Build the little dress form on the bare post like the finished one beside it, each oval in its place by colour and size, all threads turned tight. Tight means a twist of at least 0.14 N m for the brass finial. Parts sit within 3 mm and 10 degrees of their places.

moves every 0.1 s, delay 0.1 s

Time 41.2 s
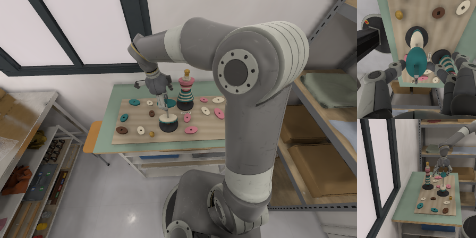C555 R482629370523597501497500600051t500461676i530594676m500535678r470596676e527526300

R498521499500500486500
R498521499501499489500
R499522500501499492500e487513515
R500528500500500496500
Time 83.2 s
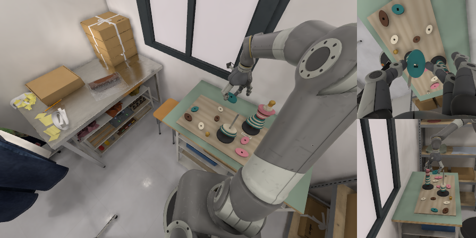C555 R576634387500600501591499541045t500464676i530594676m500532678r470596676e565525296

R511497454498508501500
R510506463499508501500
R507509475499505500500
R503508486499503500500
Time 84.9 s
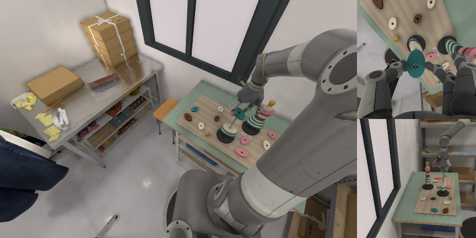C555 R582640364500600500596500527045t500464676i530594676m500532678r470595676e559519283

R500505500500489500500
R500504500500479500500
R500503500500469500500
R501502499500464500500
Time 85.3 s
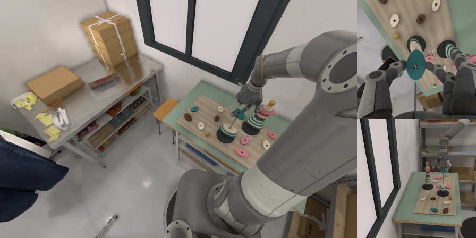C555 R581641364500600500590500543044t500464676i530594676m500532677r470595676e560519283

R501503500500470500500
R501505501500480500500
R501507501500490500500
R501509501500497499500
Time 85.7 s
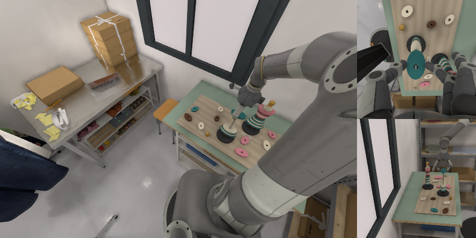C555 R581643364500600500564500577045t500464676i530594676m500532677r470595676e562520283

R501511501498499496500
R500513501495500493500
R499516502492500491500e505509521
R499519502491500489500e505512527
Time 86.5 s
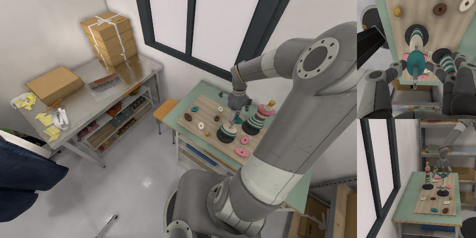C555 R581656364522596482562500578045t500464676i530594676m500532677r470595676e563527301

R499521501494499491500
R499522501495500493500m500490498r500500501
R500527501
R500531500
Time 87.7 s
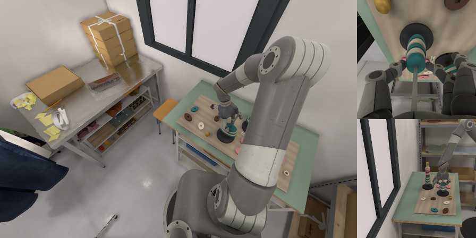C555 R581678365536589472562500579046t500463676i530594676m500532678r470595677e562541321

Rt500496500m500504500
Rt500495500i500515492m500505500r500514492
Rt500497500i500517491m500505500r500517491
Ri500517490r500517490
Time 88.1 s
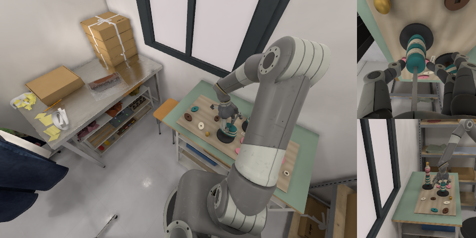C555 R581679365536589472562500579054t500459676i530597675m500537678r470597675e562541321

R499497502i500516489r500515490
R495494504500501500500i500513490r500507494
R492484507500504500500i500510492r500508494
R490472511501508501500
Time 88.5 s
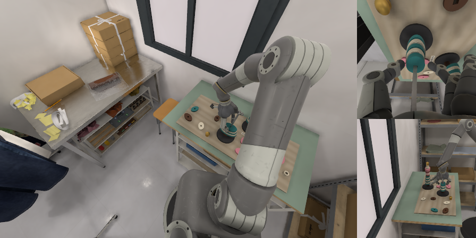C555 R579677366535589471563500578059t500458676i530621660m500540678r470615665e561540320

R491458512501512502500e500489486
R494447511502516502500i500501499r500505496e501486482
R500441509502519502500r500505496
R507438507503521503500r500505496
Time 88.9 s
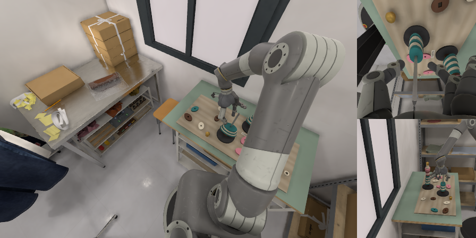C555 R576660370528591469575499566059t500458676i530624657m500540678r470619662e561535315

R517440504504520503500r500504496
R529444501504518503500
R541456495505515503500
R553470489505512503500
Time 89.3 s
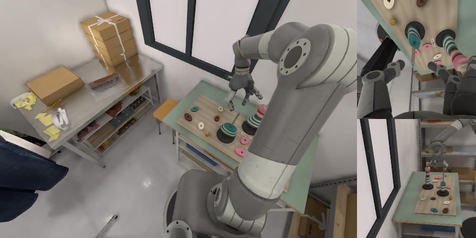C555 R582633372515594468591499541059t500458676i530625657m500540678r470624658e562529305

R559486482505510502500
R560500478505508501500
R558512475505507501500e520499486
R554520473505508501500
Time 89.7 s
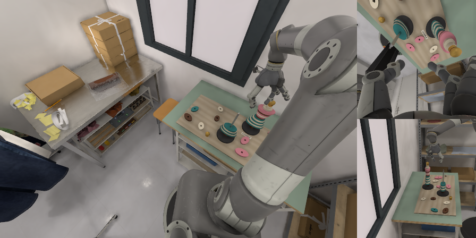C555 R607626366507596474597500526059t500458676i530625657m500540678r470625657e567526297

R551527470504508501500
R547531469504508500500
R544534469505509500500
R542537469505509500500
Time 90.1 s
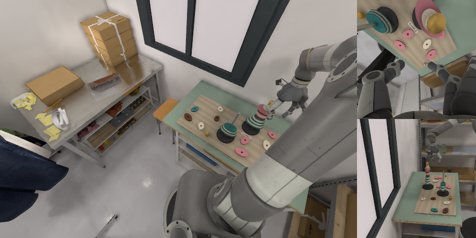C555 R629637353502598480599501514059t500458676i530625657m500540678r470625657e577528293

R539540470504509499500
R536544471504509499500
R531548475505509499500
R527552478506508499500e530518498
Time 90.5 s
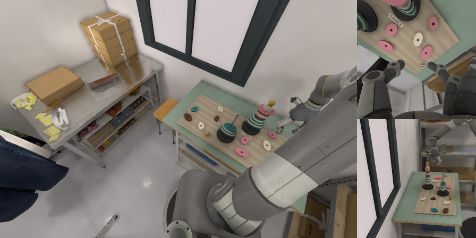C555 R647656340499599486600501500059t500458676i530625657m500540678r470625657e588532292

R515555490506505499500e528519500
R498555506506501499500e522520506
R485549517506499498500
R480538521505497498500
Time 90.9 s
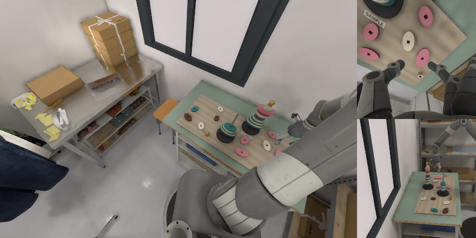C555 R653682336499600495600501492059t500458676i530625657m500540678r470625657e601543295

R482527518504497499500
R488518511502498500500
R494511505
hold
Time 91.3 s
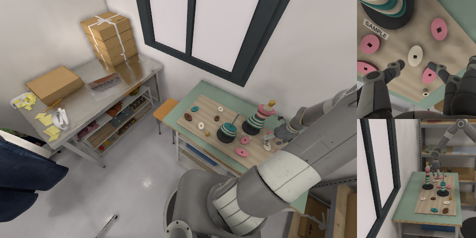C555 R647693342500600499600500495059t500458676i530625657m500540678r470625657e603547298

hold
hold
R500500501
R500501501
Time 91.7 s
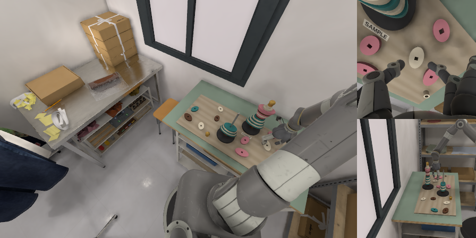C555 R646694343500600500600500496059t500458676i530625657m500540678r470625657e603547299

R500507500500500499500
R500514500
R500519501
R500519501t500504500m500496500
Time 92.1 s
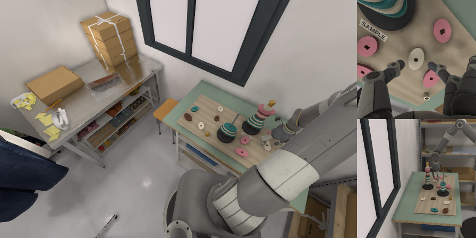C555 R647697343500600500600500496059t500458676i530625657m500540678r470625657e604549301

R500514500t500512500m500489500
R500508500t500512500m500489500
R500504501t500503500i500499501m500497500r500499501
Rt500507498i500495504m500494498r500494505
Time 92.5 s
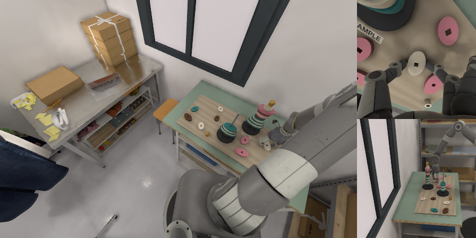C555 R646703343500600500600500496046t500462676i530625657m500532678r470625657e607553303

Rt500510497i500493506m500490497r500493506
Rt500510498i500493506r500492506
Ri500492506m500492498r500492506
Ri500492506r500492506
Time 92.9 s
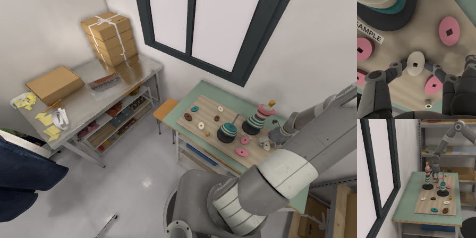C555 R646703343499600500600501496043t500463676i530619662m500529677r470618662e607553303

R502502500i500492506r500492505
R502497500i500492505r500492505
R502490499i500492505r500492505
R499475496i500494504m500491498r500492505
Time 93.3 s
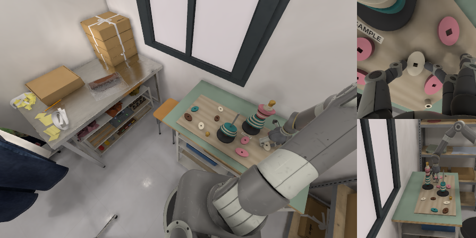C555 R646703343500600500600500496042t500464676i530609669m500530677r470608669e606553302

R496462493500501499500i500493504r500492505
R493451490i500495502r500492504
R490445489500501500500i500498501r500494503e474465474
R485442492500500501500i500498501
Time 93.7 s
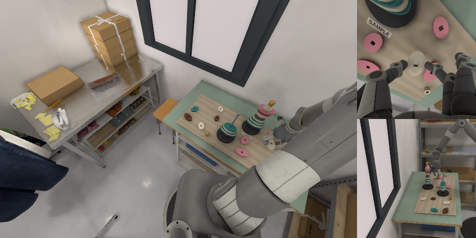C555 R645687340501600500600499495042t500465676i530600674m500531677r470599674e599542296

R480443496500499501500i500496502r500497501
R473446505499497501500i500497501
R467449512499497501500
R465452518499498501500i500498501
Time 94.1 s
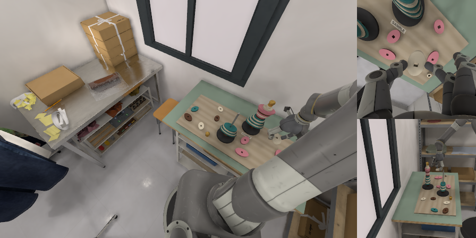C555 R636662339501600501600499497042t500465676i530597675m500531677r470594676e583528286

R464455520
R462457523499501501500
R460459524
R456465525500498501500
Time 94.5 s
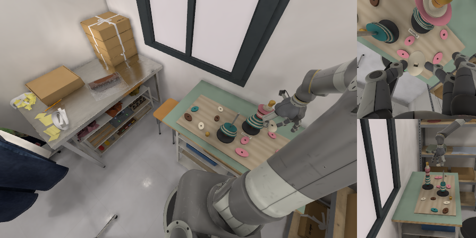C555 R620642347501600500600499497042t500465676i530596676m500531677r470594676e568521280

R452473525500492501500
R449486522499484501500
R449497519499477501500
R456505515500476501500
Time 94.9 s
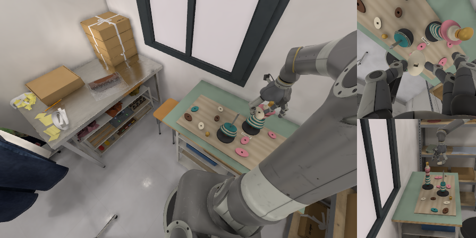C555 R599630358501600500599499510042t500465676i530595676m500531677r470594676e559518278

R466508511500479501500
R478509506500485501500
R487508504501491501500
R494504502501496500500
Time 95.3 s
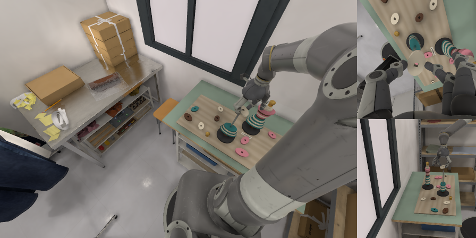C555 R584633363500600500592500540042t500465676i530595676m500531677r470594676e557518279

R499501500500499500500
hold
hold
hold
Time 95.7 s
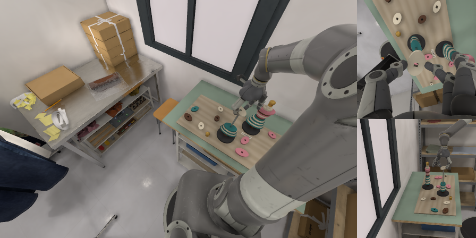C555 R582634363500600500590500544042t500465676i530595676m500531677r470594676e557518280

hold
R500502500500501500500
R500505500500502500500
R500509500
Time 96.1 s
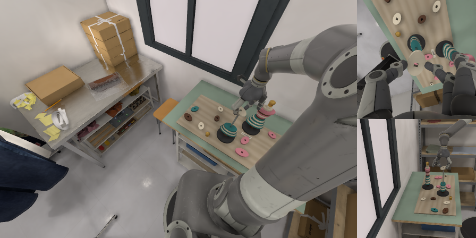C555 R582635363500600500590500543042t500465676i530595676m500531677r470594676e557518280

R500510500
R500511500
R500511500e507502503
R499509500
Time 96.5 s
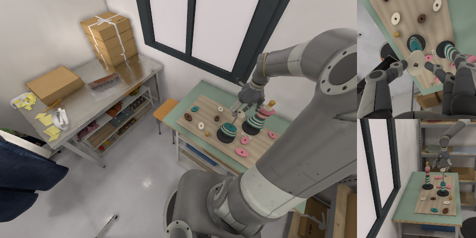C555 R582639363500600500591500542042t500465676i530595676m500531677r470594676e559519282

R500505500500498500500
R500504500500490500500
R500503500500481500500
R500502500500472500500
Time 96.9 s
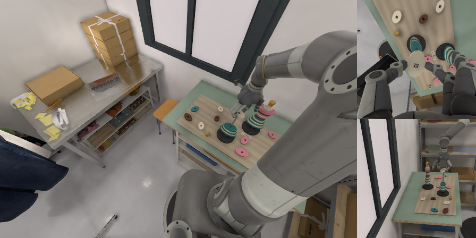C555 R582641363500600500586500551042t500465676i530595676m500531677r470594676e561519283

R500501500500467500500
R500502500500473500500
R500504500500482500500
R500507500500491500500
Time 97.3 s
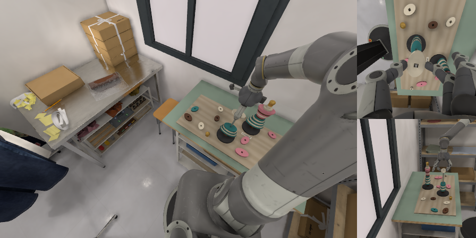C555 R582642363500600500555500583042t500465676i530595676m500531677r470594676e562520283

R499509500
R499511501498500496500
R499513501495500493500
R497516501493500490500
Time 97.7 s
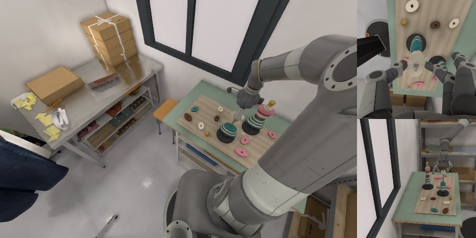C555 R582646364504600498553500585042t500465676i530595676m500531677r470594676e563520285

R498519501492500488500
R498520502492500487500
R498521502493500486500
R497521502493500487500
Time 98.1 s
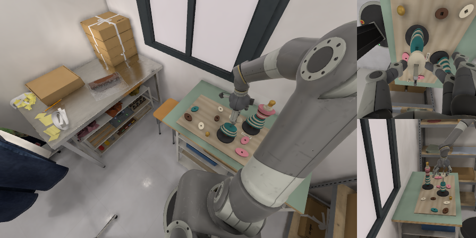C555 R581655364521597486554501584042t500465676i530595676m500531677r470594676e563524296

R497521501493500488500
R498521501494500490500
R499521501496500493500
R499523500498500496500
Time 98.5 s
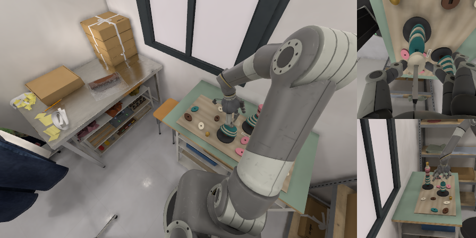C555 R581664364536590477554500584042t500465676i530595676m500531677r470594676e560531309

R500524500e505512516
R500519500
R500513500
R500508500
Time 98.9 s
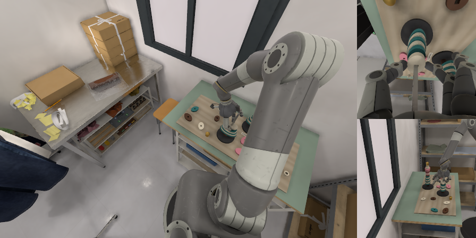C555 R581673364539589475554500584042t500465676i530595676m500531677r470594676e561537316

R500505500t500505499m500492498
R500503500t500502500m500497500
R500502500t500499500m500501500
Rt500498500m500502500
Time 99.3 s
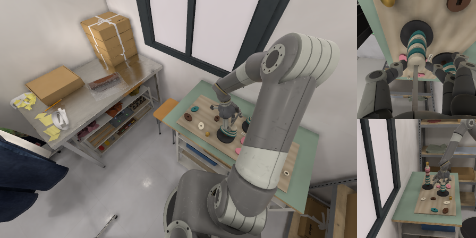C555 R581675364539589476554500584043t500465676i530595676m500531678r470594676e561538318

Rt500497500m500503500
Rt500496500m500504500
Rt500496500i500514492m500505500r500514493
Ri500517490r500517491
R498499501i500516490m500503500r500517490
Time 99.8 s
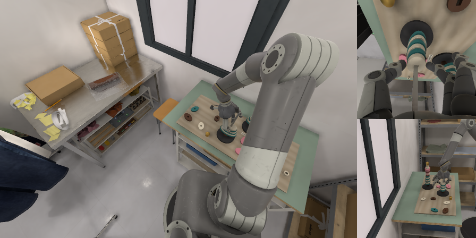C555 R581676364539589476554500584051t500461676i530598675m500536678r470597675e561538318

R494496503500499501500i500516489r500516489
R489489508500498501500t500501500i500513490m500500501r500513490
R484480515501497502500t500501500i500510492r500510492
R477474522502493503500t500501500r500506495
